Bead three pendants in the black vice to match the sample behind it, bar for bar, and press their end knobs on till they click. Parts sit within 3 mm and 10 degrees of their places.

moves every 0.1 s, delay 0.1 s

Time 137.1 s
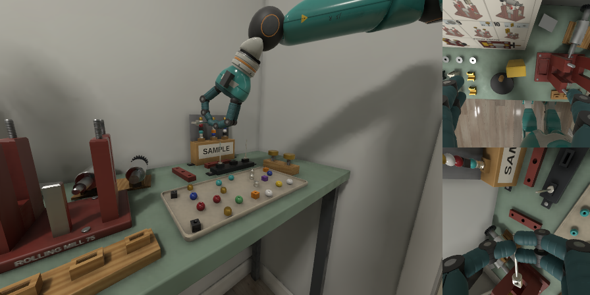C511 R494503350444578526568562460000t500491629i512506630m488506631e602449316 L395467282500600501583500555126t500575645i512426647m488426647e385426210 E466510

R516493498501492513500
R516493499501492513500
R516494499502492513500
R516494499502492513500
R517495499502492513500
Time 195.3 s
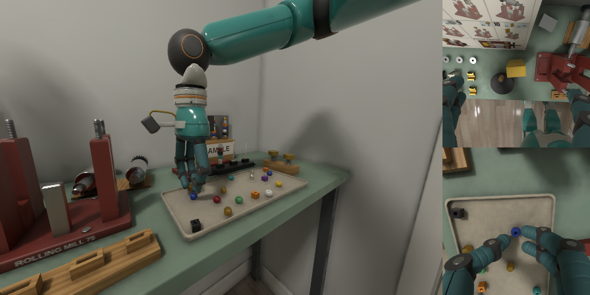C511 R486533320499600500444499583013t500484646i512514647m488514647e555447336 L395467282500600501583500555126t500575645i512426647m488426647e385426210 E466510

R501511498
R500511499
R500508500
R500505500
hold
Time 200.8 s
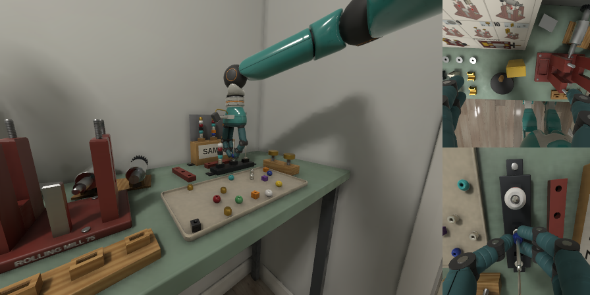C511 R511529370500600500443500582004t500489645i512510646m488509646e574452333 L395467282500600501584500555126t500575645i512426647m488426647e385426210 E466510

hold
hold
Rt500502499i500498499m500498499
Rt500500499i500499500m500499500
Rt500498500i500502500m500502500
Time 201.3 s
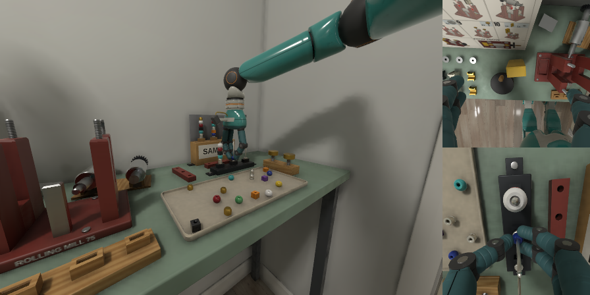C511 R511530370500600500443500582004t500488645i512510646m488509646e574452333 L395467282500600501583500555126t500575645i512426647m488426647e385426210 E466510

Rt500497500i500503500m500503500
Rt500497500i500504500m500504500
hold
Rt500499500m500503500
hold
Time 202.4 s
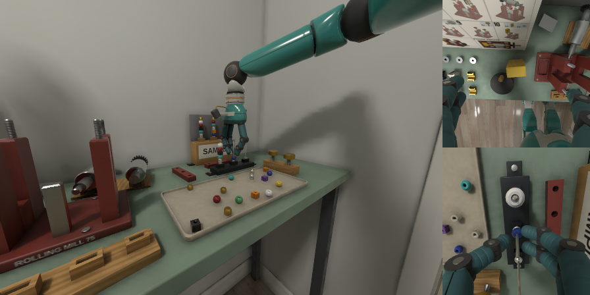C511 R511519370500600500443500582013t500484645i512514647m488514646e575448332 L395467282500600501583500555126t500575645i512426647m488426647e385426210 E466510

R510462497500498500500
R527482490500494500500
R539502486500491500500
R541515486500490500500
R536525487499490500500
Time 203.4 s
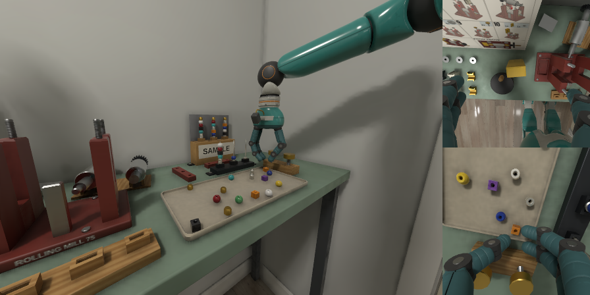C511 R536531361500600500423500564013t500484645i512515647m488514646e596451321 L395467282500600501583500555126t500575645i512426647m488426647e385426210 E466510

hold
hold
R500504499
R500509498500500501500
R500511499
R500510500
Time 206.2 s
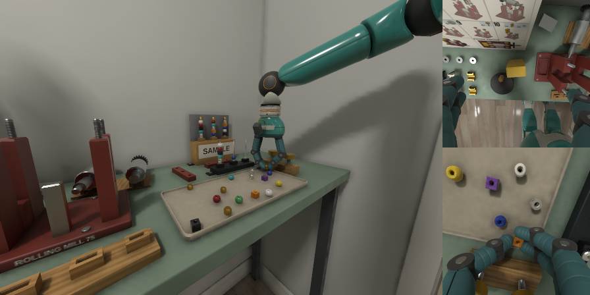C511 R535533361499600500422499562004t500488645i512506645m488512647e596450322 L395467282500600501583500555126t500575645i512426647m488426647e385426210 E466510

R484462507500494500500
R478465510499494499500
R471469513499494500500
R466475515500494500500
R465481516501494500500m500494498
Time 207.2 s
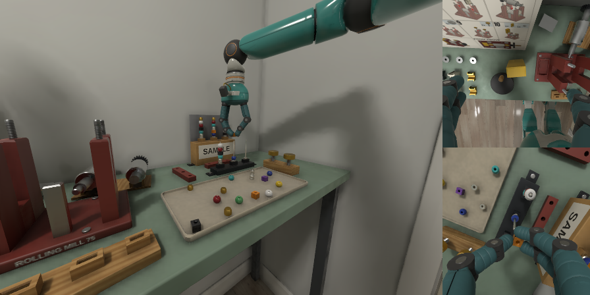C511 R511511372500600500412500547004t500488645i512506645m488511647e574446332 L395467282500600501584500555126t500575645i512426647m488426647e385426210 E466510

hold
R501505496
R502509493500501500500
R502510494
R501510498
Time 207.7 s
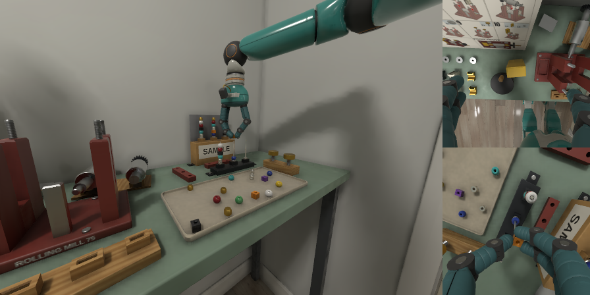C511 R511513370500600500412500548004t500488645i512506645m488511647e576447331 L395467282500600501584500555126t500575645i512426647m488426647e385426210 E466510

R500516500
R500524500
R500525500
R500521500
R500515500
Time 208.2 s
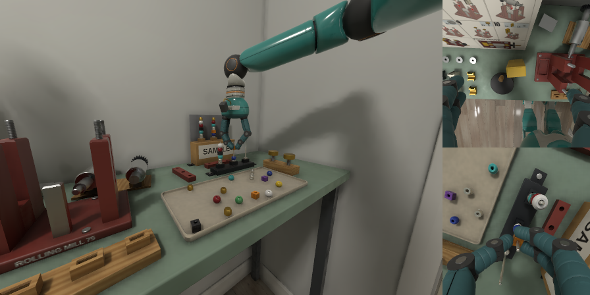C511 R511525370500600500412500548004t500488645i512506645m488511647e575450333 L395467282500600501583500555126t500575645i512426647m488426647e385426210 E466510

R500509500
R500504500
hold
hold
Rt500502499m500497498
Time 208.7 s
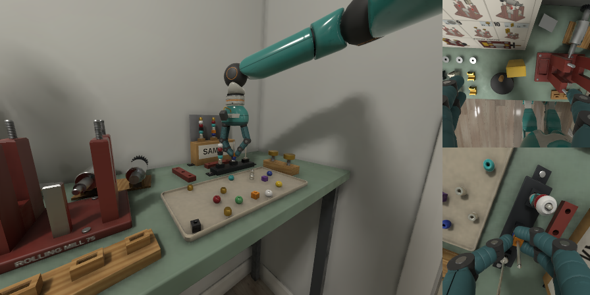C511 R511527370500600500412500548004t500488645i512506645m488511647e575451333 L395467282500600501583500555126t500575645i512426647m488426647e385426210 E466510

Rt500501500m500499500
Rt500498500i500502500m500502500
Rt500497500i500503500m500503500
Ri500503500
hold
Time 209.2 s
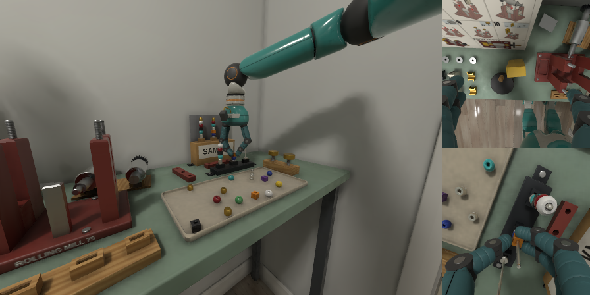C511 R511527370500600500412500548009t500485645i512508645m488514647e575451333 L395467282500600501583500555126t500575645i512426647m488426647e385426210 E466510

Rt500501500i500505501
Rt500500501i500505501
R500494500i500505501
R500483500t500499500
R500472500e501490497
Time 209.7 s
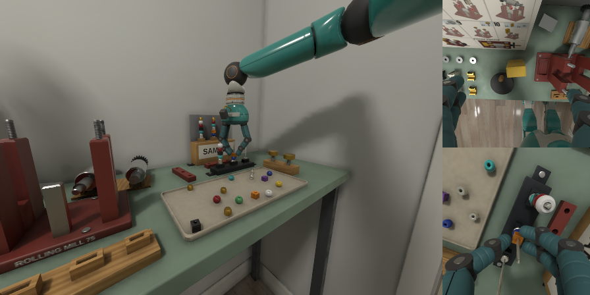C511 R511524370500600500412500548012t500485646i512513646m488515647e575450332 L395467282500600501583500555126t500575645i512426647m488426647e385426210 E466510

R500463500e502486495
R504468491500504500500
R511484474500511500500
R517502463500515500500
R518515461500517500500i500501500
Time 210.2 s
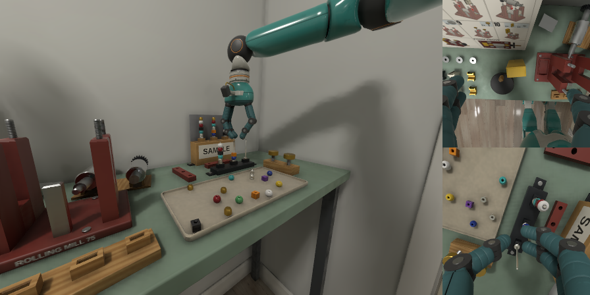C511 R517514358500600501422499562013t500484645i512514646m488515647e583446328 L395467282500600501584500555126t500575645i512426647m488426647e385426210 E466510

R516526465500517500500
R513534471499517500500
R509536479499515500500
R505534488499513500500
R502524494500509500500e498502502
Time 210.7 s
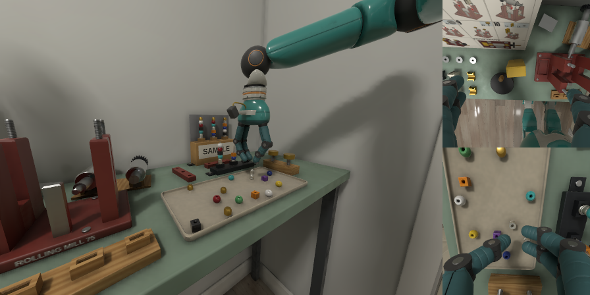C511 R522530347500600500440500580013t500484645i512515646m488515647e591450325 L395467282500600501583500555126t500575645i512426647m488426647e385426210 E466510

R501511498500504500500
hold
hold
hold
R500504499
R501508498
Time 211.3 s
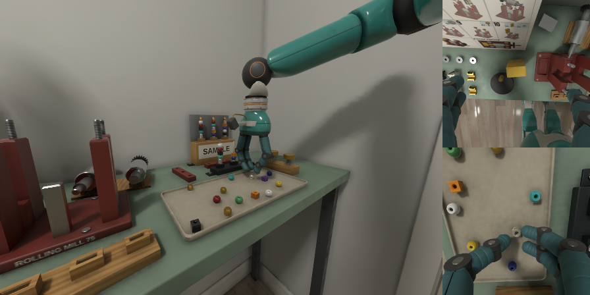C511 R522534346500600500443500582013t500484645i512515646m488515647e590450325 L395467282500600501583500555126t500575645i512426647m488426647e385426210 E466510

R501510499
R500510500
R500508500
R500506500
hold
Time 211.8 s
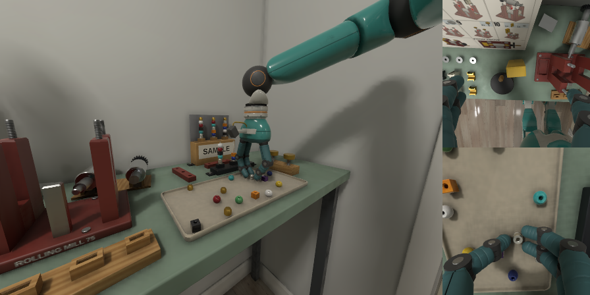C511 R522538346500600500443499582013t500484645i512515646m488514646e589451326 L395467282500600501584500555126t500575645i512426647m488426647e385426210 E466510

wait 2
Rt500504500i500496500m500496500
hold
Ri500496500m500495500
Rt500504500i500496500m500495500
Rt500504500i500496500m500495500
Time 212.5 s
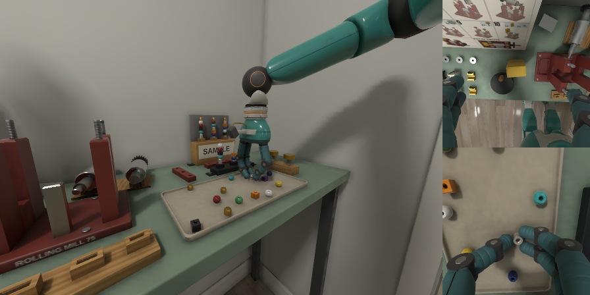C511 R522538346500600500443500582006t500488645i512511646m488510646e589451326 L395467282500600501583500555126t500575645i512426647m488426647e385426210 E466510

Ri500496500m500495500
Rt500501500i500499500m500499500
Rt500504498i500497498m500498498
Rt500505497m500497498
Rt500506497i500496498
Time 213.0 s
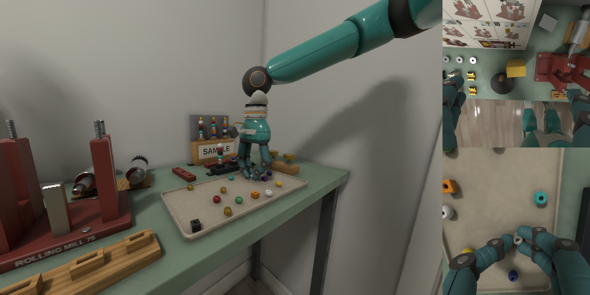C511 R522538346500600500443500582002t500489645i512509646m488508646e589451326 L395467282500600501583500555126t500575645i512426647m488426647e385426210 E466510

Rt500505498
Ri500496499
hold
hold
R500499500
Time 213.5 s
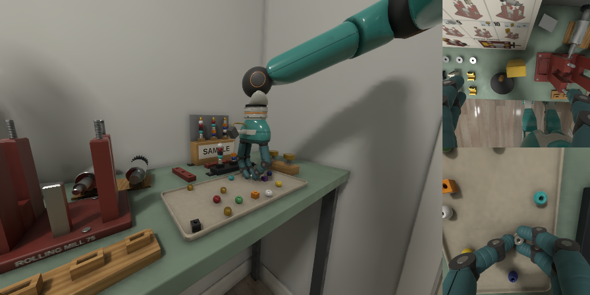C511 R522538346500600500443499582001t500490644i512509646m488507646e589451326 L395467282500600501583500555126t500575645i512426647m488426647e385426210 E466510

R500495500
R499485502
R498475505
R496467511
R493462517
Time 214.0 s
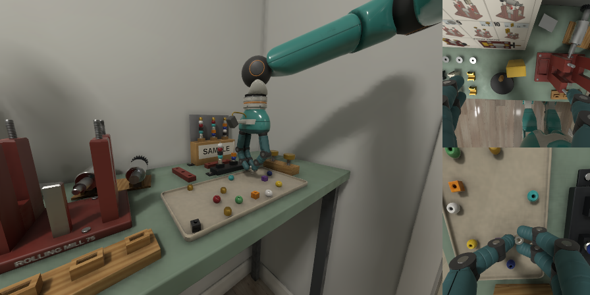C511 R521525349499600500443499582001t500490644i512509646m488507646e590449325 L395467282500600501583500555126t500575645i512426647m488426647e385426210 E466510

R490464523
R488469529499500499500e482490507
R486475534
R485481537t500504499i500494498
R487491534
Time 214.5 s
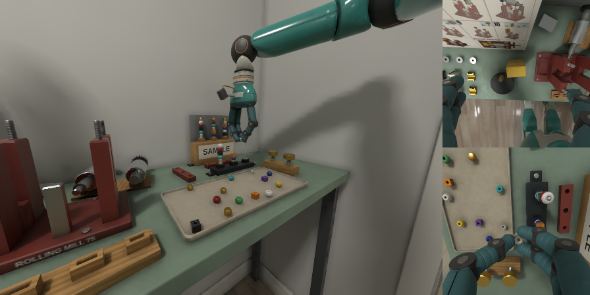C510 R512511365500600499443501582001t500490645i512509646m488507646e578444329 L392466281500600501583500555126t500575645i512426647m488426647e383425210 E466510

R489497527501500500500
R493500515
R498500505t500503499i500496498m500499500
hold
hold
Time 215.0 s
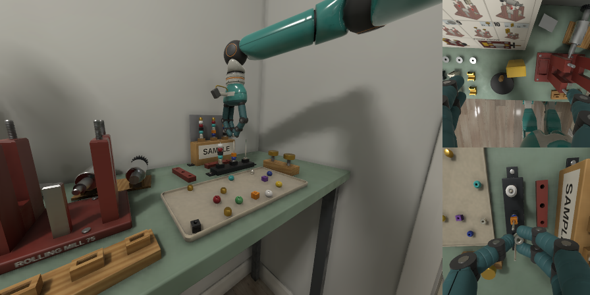C511 R512511372500600500443500582001t500490645i512509646m488507646e575446331 L395467282500600501584500555126t500575645i512426647m488426647e385426210 E466510

R500505496
R500509492
R500509494
R500509498
R500514500
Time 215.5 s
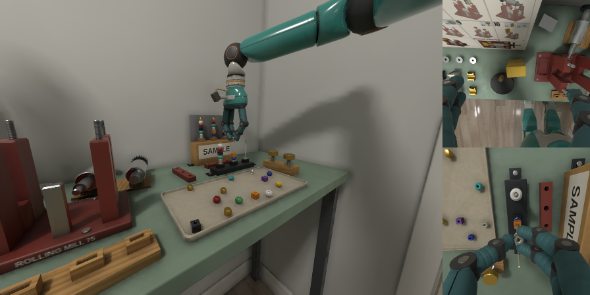C511 R511516370500600500443500582001t500490645i512509646m488507646e576447331 L395467282500600501584500555126t500575645i512426647m488426647e385426210 E466510

R500519500e499503501
R500519500e499503501
R500515500e499503501
R500511500
R500507500
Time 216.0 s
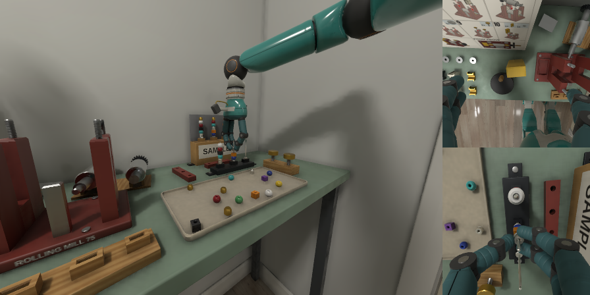C511 R512523370500600500443500582001t500490645i512509646m488507646e575449332 L395467282500600501583500555126t500575645i512426647m488426647e385427210 E466510

hold
R500501500
hold
hold
hold
Rt500501499i500498499m500499500
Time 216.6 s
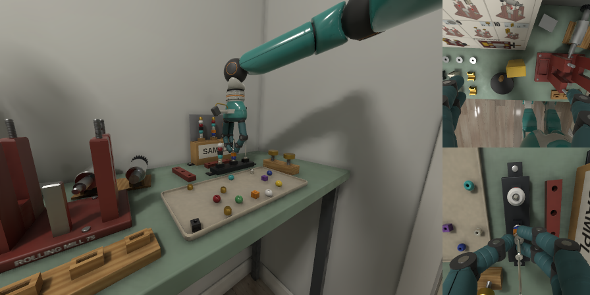C511 R511524370500600500443500582001t500490645i512509646m488507646e575449332 L395467282500600501583500555126t500575645i512426647m488426647e385426210 E466510

Rt500501500i500500501m500500501
Rt500498500i500502500m500502500
Rt500497500i500503500m500503500
Rt500496500i500504500m500505500
Rt500493500i500507500m500510500
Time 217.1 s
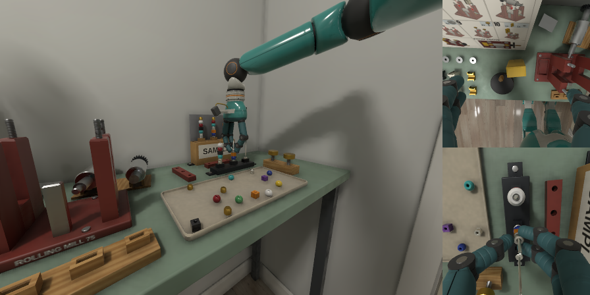C511 R511524370500600500443500582008t500486645i512512646m488510646e575449332 L395467282500600501583500555126t500575645i512426647m488426647e385426210 E466510

Ri500508500m500510500
Rm500508500
Ri500502500m500503500
hold
Rm500499500
hold
R500487500
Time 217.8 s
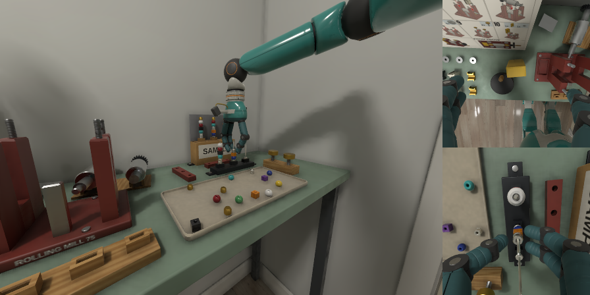C511 R511524370500600500443500582020t500481645i512518646m488518646e575449332 L395467282500600501584500555126t500575645i512426647m488426647e385426210 E466510

R500465500
R499460497500504501500
R499476492500512500500
R498492487500517500500
R497499486500518500500
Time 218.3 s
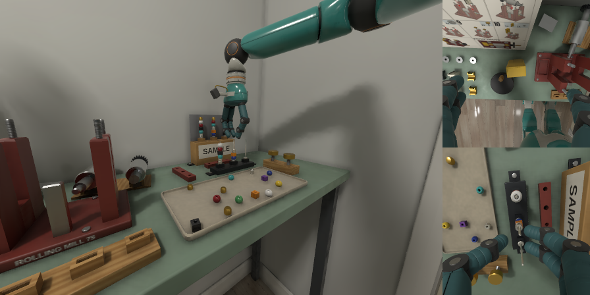C511 R511511367500600500456500590020t500481645i512518646m488518646e577445330 L395467282500600501583500555126t500575645i512426647m488426647e385426210 E466510

R497501486500518500500e503494497
R498503486500518500500
R498504486500518500500
R499505486499518500500
R498505486499518500500
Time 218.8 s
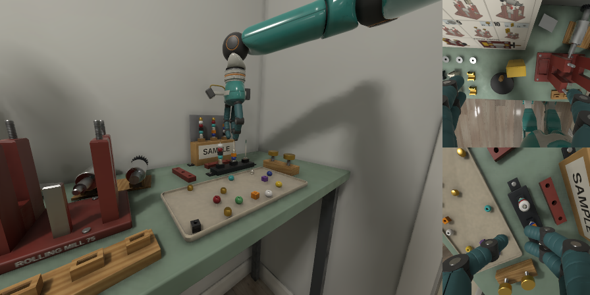C511 R510513360500600501486499599020t500481645i512518646m488518646e579444329 L395467282500600501583500555126t500575645i512426647m488426647e385427210 E466510

R498506487500518500500
R498508488500518500500
R498509488500518500500
R498509488500518500500
R498509489500518500500
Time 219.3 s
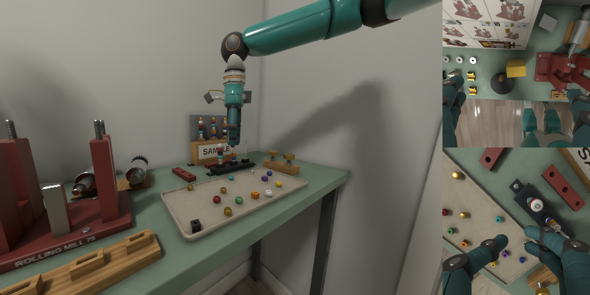C511 R509516353500600501520499598020t500481645i512518646m488518646e579445329 L395467282500600501583500555126t500575645i512426647m488426647e385426210 E466510

R499510490500518500500
R499511491499518500500e498498500
R499512492499519500500
R498512492500518500500
R499513493500518500500
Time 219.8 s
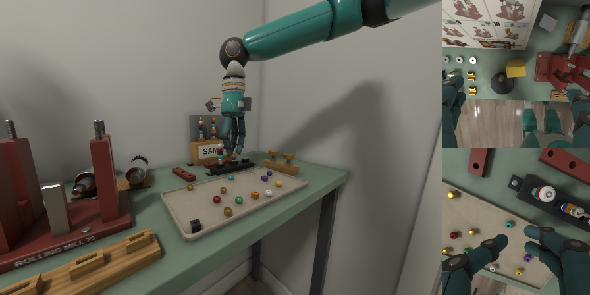C511 R508523347500600500555500583020t500481645i512518646m488518646e578445329 L394467282500600501583500555126t500575645i512426647m488426647e385426210 E466510

R499513495500518500500
R499514496500518500500
R499514496500518500500
R500513498500517500500
R500511499500514500500
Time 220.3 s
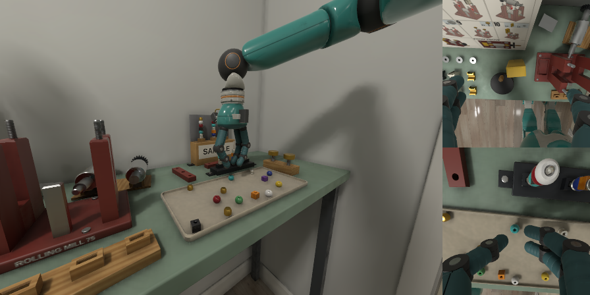C511 R507530345500600500578500563020t500481645i512518646m488518646e577447331 L395467282500600501583500555126t500575645i512426647m488426647e385426210 E466510

R500508499500509500500
hold
hold
R500500500500500500500
hold
R500502500t500503499i500498499m500498499
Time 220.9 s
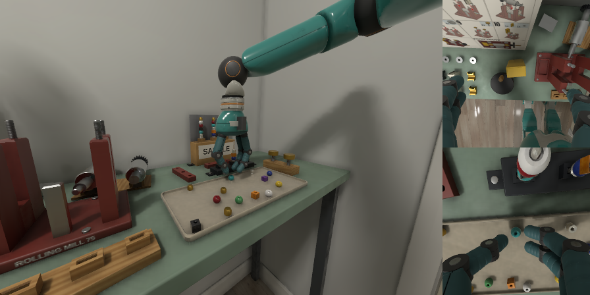C511 R507533345500600500584500554020t500481645i512518646m488518646e577447331 L395467282500600501584500555126t500575645i512426647m488426647e385426210 E466510

R499506499t500514494i500489496m500489496
R498509498t500503499i500498499m500498499
R499511499t500514494i500489496m500489496
R500510500t500495503i500503502m500503502
R500507500t500505499i500496500m500496500
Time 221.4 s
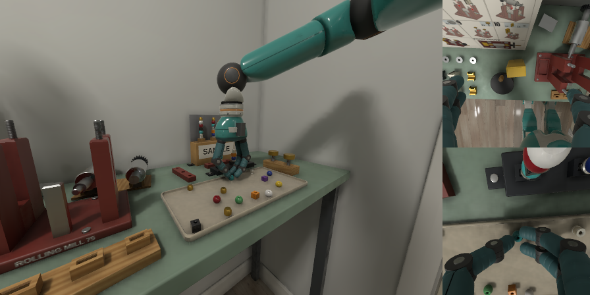C511 R507537344500600500584500554000t500492641i512510644m488510644e575449332 L395467282500600501583500555126t500575645i512426647m488426647e385426210 E466510

Rt500508497i500493498m500493498
R500502500t500508497i500494498m500494498
Rt500506498
Rt500501500i500499500m500498500
Rt500499501i500501501m500500501
R500501500
R500499500
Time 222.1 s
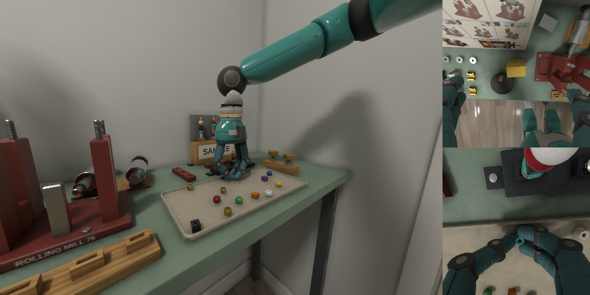C511 R507538344500600500584500554004t500490643i512510645m488511645e575449332 L395467282500600501583500555126t500575645i512426647m488426647e385426210 E466510

hold
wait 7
R500498500t500500501
R500497500t500498501i500502501m500501500e500496499
R500499500t500495501i500504501m500503501e500496499
R500501500t500495501i500504501m500504501
